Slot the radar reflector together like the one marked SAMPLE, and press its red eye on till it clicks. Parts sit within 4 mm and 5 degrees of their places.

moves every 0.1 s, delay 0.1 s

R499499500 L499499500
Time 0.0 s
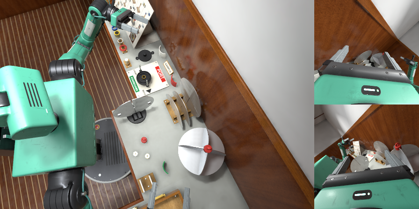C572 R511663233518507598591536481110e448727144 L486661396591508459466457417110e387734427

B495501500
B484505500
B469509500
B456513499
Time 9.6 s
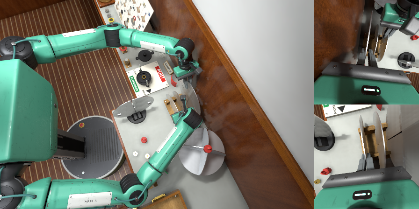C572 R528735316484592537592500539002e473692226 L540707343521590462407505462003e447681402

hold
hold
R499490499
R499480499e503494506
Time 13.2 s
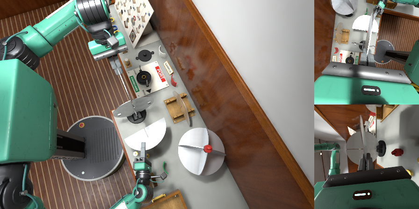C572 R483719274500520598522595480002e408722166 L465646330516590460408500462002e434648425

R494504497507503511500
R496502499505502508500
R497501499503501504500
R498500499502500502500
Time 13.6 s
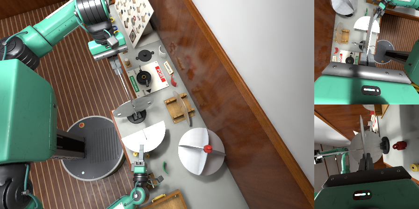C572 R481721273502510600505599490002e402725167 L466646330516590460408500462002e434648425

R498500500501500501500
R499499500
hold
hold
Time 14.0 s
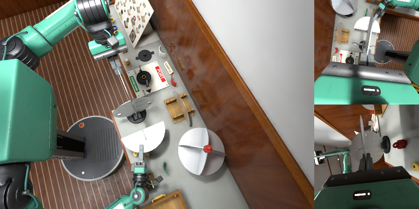C572 R481722272502508600503600492002e401726167 L466646330516590460408500462002e434648425

hold
hold
hold
L498499501
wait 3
L500504500
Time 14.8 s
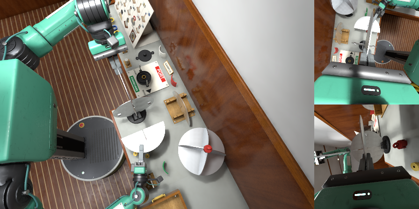C572 R481722272502508600503600492002e401726167 L465646330516590460408500462002e434648426

L501512500499500500500
L500519501
L499525501
L498533500
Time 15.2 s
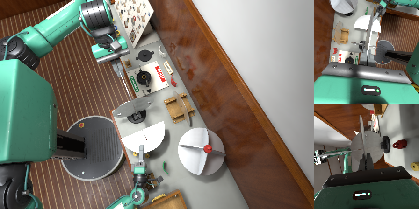C572 R481722272502508600503600492002e401726167 L466652330516590459408499462002e433651427

L499539500
L499540501
L498538501
L498531500
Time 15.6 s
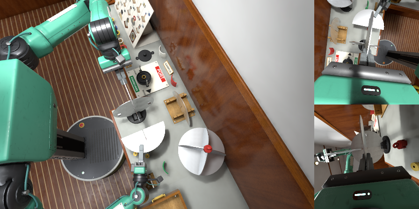C572 R481722272502508600503600492002e401726167 L466669330516590459408499462002e429661429

L499524500
L499519500
L498519500
L498524500
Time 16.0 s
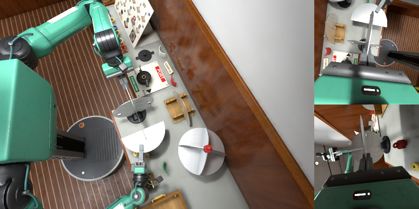C572 R481722272502508600503600492002e401726167 L466680330516590459408499462002e425668431

L499529500
L499531500
L499531500
L499526500
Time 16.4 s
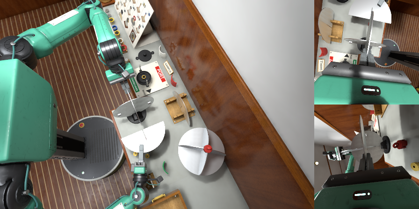C572 R481722272502508600503600492002e401726167 L466694330516590459408499462002e421674432

L499522500
L498517500
R499499501 L499513500
R498501506 L499511500e496502503
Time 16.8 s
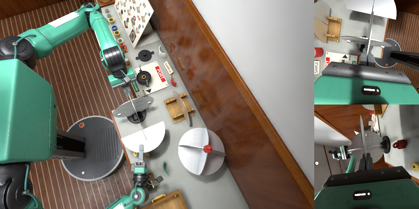C572 R481722272502508600503600492002e401726167 L466703330516590459408499462002e418679432

R496503512501500499500 L499509501
R493503517 L499504501
R490503520e500509512
R489504521e499509513
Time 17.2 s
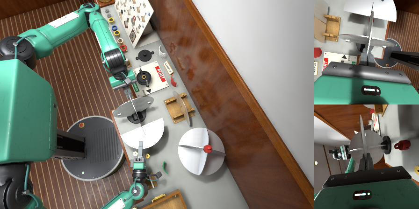C572 R479723278502507600504600493002e401728170 L466707330516590459407499462002e417680433

R489505522501500500500e499509513
R490503520502500500500e499509512
R491501518502500501500e499509512
R491500518503500501500
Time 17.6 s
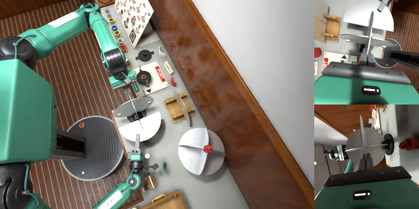C572 R475725287502506600503600494002e401731175 L466707330516590459407499462002e417680433

R490500518504500501500
R489500520504500502500
R489499521503500502500
R490499519
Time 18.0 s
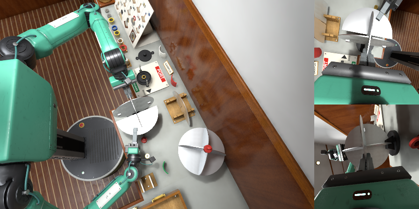C572 R472726296502501600501600499002e399735180 L466707330516590459407499462002e417680433

R492499514501500500500
R494499511
R495499509
hold
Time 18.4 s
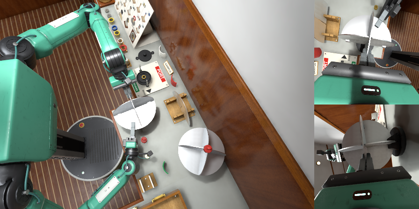C572 R469726302503500600500600500002e399737184 L466707330516590459407499462002e417680433

R498499501
hold
hold
R498499500500500500528 L499500499500500500528
hold
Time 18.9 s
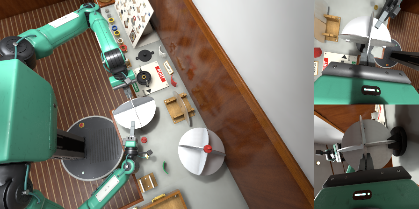C572 R469726303503500600500600500002e400737185 L466707330516590459407499462006e417680433

hold
R499499500
R500499495499500500500 L498495502
R500498486496500500500 L496487505
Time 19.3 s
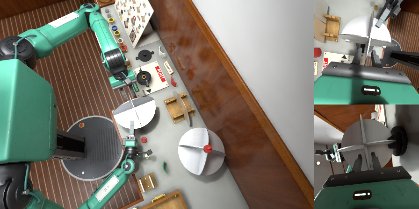C572 R469726303503500600500600500030e400737185 L466707330516590459407499462030e417680433

R499497475493499499500 L495477509
R499496465489499497500 L494466514
R500495468488498493500 L505468517501500500504
R500496481490496488500 L526479517
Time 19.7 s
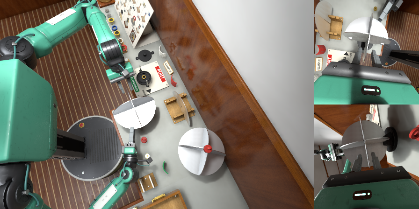C572 R469725291502513599503599487030e401731174 L465696336516590459407499462033e415675436

R501498493493494485503 L543494515
R502499497493493484500 L549506512501500500500
R502499497493493483500 L549514508
R500499496494493483500 L547518504
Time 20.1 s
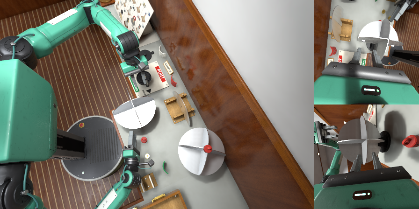C572 R469724288498525597526594476033e406725168 L483695341515590460407499462034e420673433

R500499496494492484500 L546521503501500500503
R500499496493492485500 L546523502
R501499496494491485500e513496502 L547525502
R501499497494491485500 L546526501501499499500
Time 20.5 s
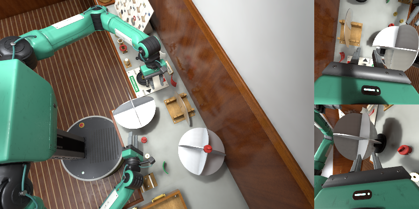C572 R470724286494536593550582472033e412722166 L504704342515591461407499463037e428677426

R501500497494490485503 L544526500
R501500497494490484500 L542525499
R501500497495490485500 L536523499
R501500497495489486500 L526517499
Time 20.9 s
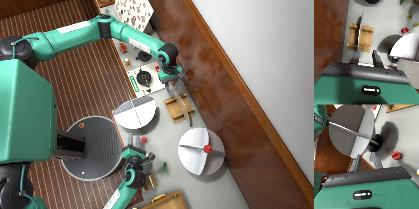C572 R471724285490546588571566474036e417719167 L523716341515591461407499462037e437680415

R502500497495488486500 L516510499501500499500
R502501498495488486500 L509505500
R502501498495488486500 L504502500
R502501497495488487500
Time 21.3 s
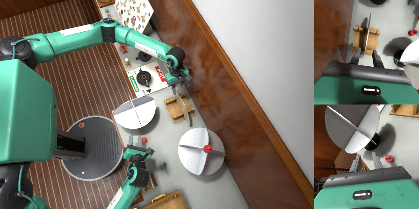C572 R472725284485556582586547483036e423717167 L529720341515591462407500462037e442681410

R502501497495488487503
R502501498496487488500 L499499500
R502501498496486488500
R503502498496486488500
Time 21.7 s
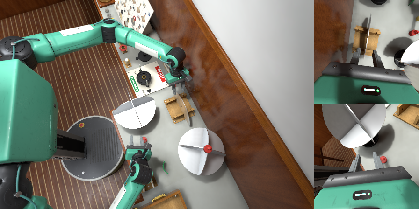C572 R473726282481564574595530498039e429714169 L530720341515591462407500462037e442681409

R503502498496486488500
R502502498496486489500
R502502498496485489500
R503503499496485489500
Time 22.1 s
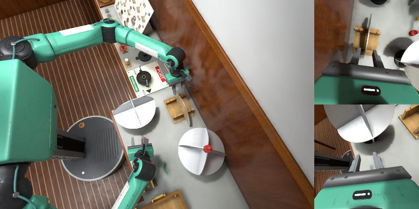C572 R475727281478572566597514518039e435712171 L530720341516591462407500462037e442681409

R504503499497485490500
R504502498497484491500
R504502498497484491500
R503503499497484491500
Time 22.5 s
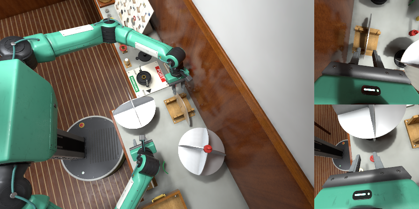C572 R477728281474579556592501540039e440710174 L530720341516591462407500462037e442681409

R504504499497484491500
R504504499497483492500
R504504499497483492500
R505504499497483493500
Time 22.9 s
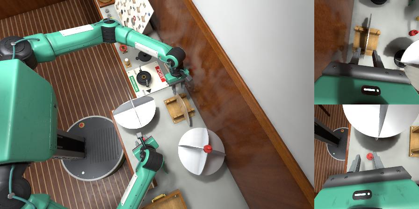C572 R479730280472584546578493562039e446707178 L530720341516591462407500462037e442681409

R505504499497483494500
R505504499497483494500
R505504499498482494500
R506504499498482494500
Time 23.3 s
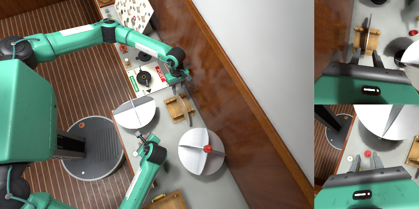C572 R482732280469589534559489580039e451705182 L530720341516591462407500462037e442681409

R506504500498482495500
R505505500497483496500
R505504500498485497500
R504503500499488497500
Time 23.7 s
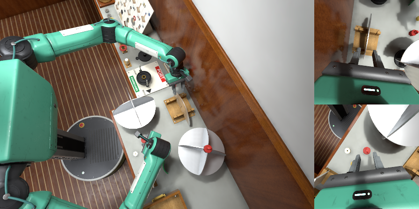C572 R484735279467592523535489593039e456703187 L530720341516591462407500462037e442681409

R502502500499492498500
R500501499499496499500
R500500500500498499500
hold
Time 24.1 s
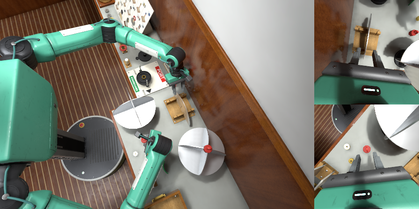C572 R486736279467593519525490596039e458701189 L530720341516591462407500462037e442681409

R499499500500500500500
hold
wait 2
R497505501 L500505498
R495512502500499500497 L502512495500500501496
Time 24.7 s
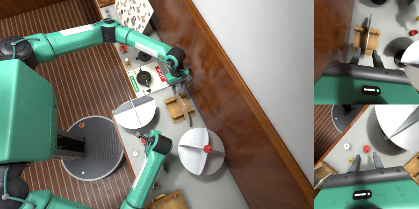C572 R486736280467593519525489596039e458701189 L530720341516591462407500462037e442681409

R494518504 L504518492
R493521504499499501495e495512507 L504521491500500500494
R492522504 L503522491
R491519504500500500495 L503519492499500500495
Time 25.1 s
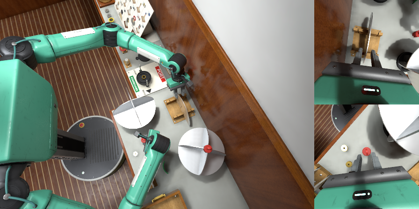C572 R483744281466592517523490597031e456705190 L532729337515591462407499462027e443684406

R492515503 L502515493
R494512502 L501512494
R496507501 L500507496
hold
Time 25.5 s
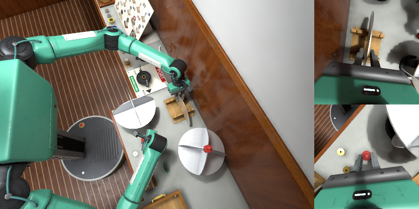C572 R481751283466592517523490597026e454708191 L533735334514591461407498462022e444687402

hold
R499499500500500500474 L498499501500500500478
hold
L499499500
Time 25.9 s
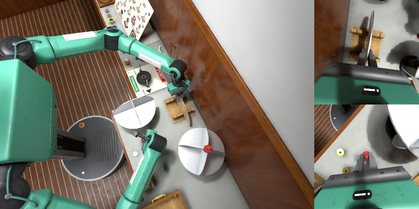C572 R481751283466592518523490597007e454708191 L533736335514591461407498462002e444687402

hold
hold
hold
R500490500 L499489500
R499479500 L499479500
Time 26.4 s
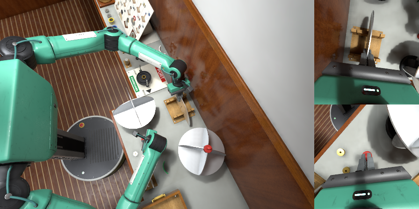C572 R481751283466592517523490597006e454708191 L533736335514591461407498462002e444687402

R499468499499504499500 L499466500500499499500
R498463498497509499500 L497459501499498499500
R498462498496513499500 L493458503496493499500
R497467499495516499500e511479495 L488466506492488499500
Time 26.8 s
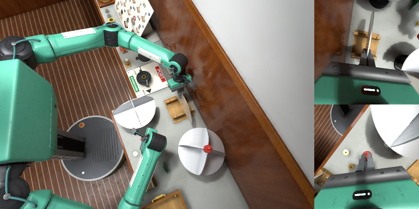C572 R481737282469593518532493595005e457704190 L532721335516591461408499460002e445682404

R497469500495518498500e512478496 L485473510490485499500
R497470501495518498500e510483498 L483477513489484499500
R497471502495518499500e511480497 L481480514488485500500
R497472502496518499500e512477499 L480482515488486500500
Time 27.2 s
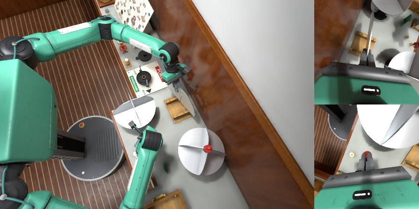C572 R480724282476595518555499583005e461696188 L526710340526584453420492441002e437682415

R497472503496518498500 L479484516488486501500
R496473503496518498500 L477485517488486501500
R496474505497519499500e510479503 L476488518488486501500
R496475506497519499500e511476502 L474490519487487501500
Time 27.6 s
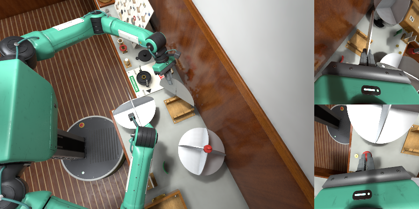C572 R479712284483597517576502565005e465689188 L518704347536576446434479428002e424684426

R496476506498518498500e510481506 L473492520486487501500
R495477507498518498500e509486508 L473494520486488501500
R495478508498519498500e510478507 L472496519486488502500
R496479508498519499500e510475507 L471498519486489502500
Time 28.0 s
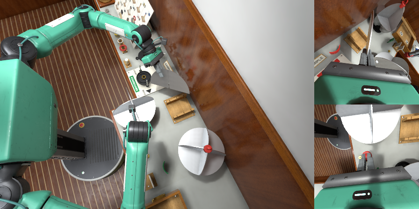C572 R478702287491598517591501542005e469680190 L507701356546565439450462422002e407686437

R496480509499519499500 L470500519485489502500
R495481509499518498500 L469501518485489502500
R495482510500518498500e508484512 L469502517485490503500
R495482511500519498500e509475509 L469504515485491503500
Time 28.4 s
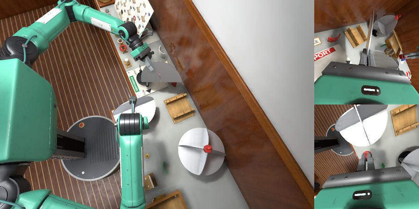C572 R476694291498599516599500515005e473672193 L494701365554553435465444425002e386683445

R495484511500519498500e508478511 L468506513484491503500
R495485511501518498500e506486514 L468507512484492502500
R495488510501517499500 L470508509485493502500
R496490509501516499500 L473509506486494503500e474481503
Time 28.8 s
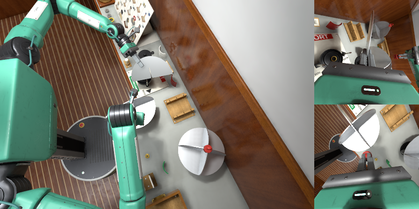C572 R475688297505598516599497487005e477663198 L481704372561540431477426437002e367674450

R497492508501514498500 L476508504488495503500e479484502
R497493507501511498500 L479507502490496502500
R496494507501510499500e503488509 L481507500490496501500
R497495506501510499500e503482504 L481506500490497501500
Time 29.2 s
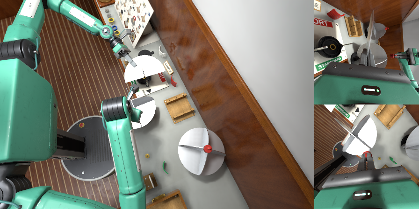C572 R474685301511598516595495468005e479661204 L472708374564531430485415449002e356666452

R496495507502510499500e502483507 L480508500490497502500
R496495508502511499500e502490511 L478510498489496502500
R496495509502513499500 L476510497488496502500e472521489
R496497511502515498500 L472514495486496503500e468528485
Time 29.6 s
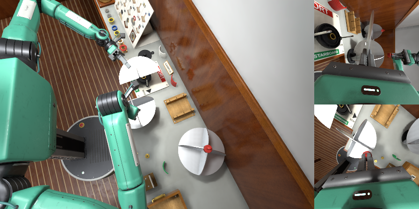C572 R473683305515598516588494453005e480654207 L463712374568522430490408462002e347670449

R496496513503517498500 L470515491484496503500
R495497514503518498500 L468517486483496502500
R495498514504518498500 L468519482483497502500
R495500515504518498500e503486517 L474517482485498503500
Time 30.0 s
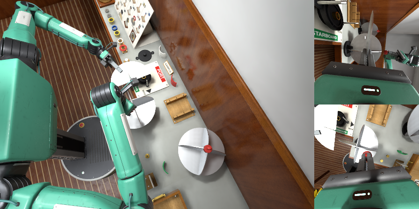C572 R471682311522597514573494432005e481653214 L451720371571509430497401484002e330684441

R496502515505518498500e501478516 L482512485489499502500
R496504515505518498500 L488507490493499501500
R496506515505517498500 L493504494496500501500
R497505512505514498500 L496501497
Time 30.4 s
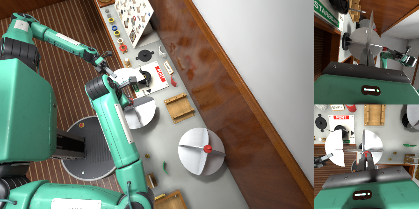C572 R470684318529595514552497414005e482647222 L443725366573501431500400499002e321693432

R498504509504511499500
R498502505502507499500 L499499498500500499500
R498501502501504499500
R498500500
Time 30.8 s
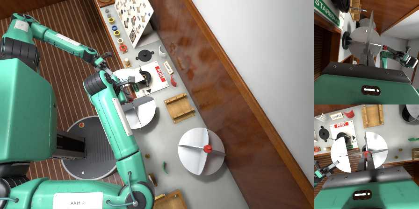C572 R469685322533593513539500408005e483648227 L443725365572500431500400500002e320694431

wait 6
R499499498
L500498498
hold
hold
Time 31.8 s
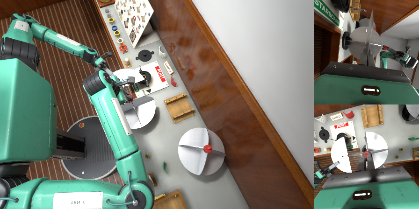C572 R469686322534593513538500407005e483649228 L443725365572500431500400500002e320694431

hold
L502500494
L505501488500499500500
R500499498 L508500483
L509499479
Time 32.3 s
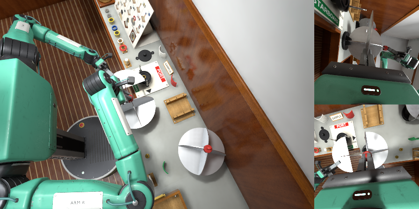C572 R469686322534593513538500407005e483649228 L444726363573500431500400500002e322696431

L509498476
L508498476
L507498479
L507499481
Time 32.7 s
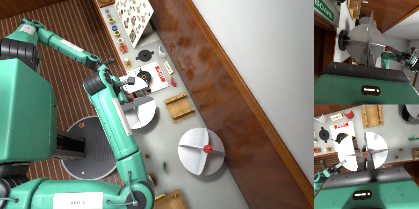C572 R470685322534593513538500407005e483649228 L448726353573500432501400500002e327702429

L507499481
L507498480
L508498478
L508498477
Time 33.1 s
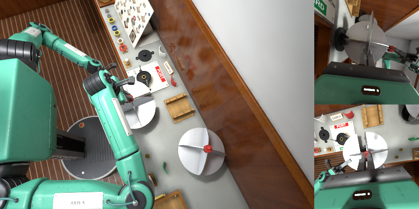C572 R470685322534593513538500407005e483649228 L452726345573500432501400500002e333707428

L507499480
L505499485
L504499488
L503499490
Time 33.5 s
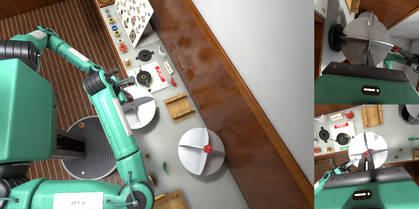C572 R470685322534593513538500407005e483649228 L455726337573500431501400500002e339712427

hold
L500499497
hold
hold
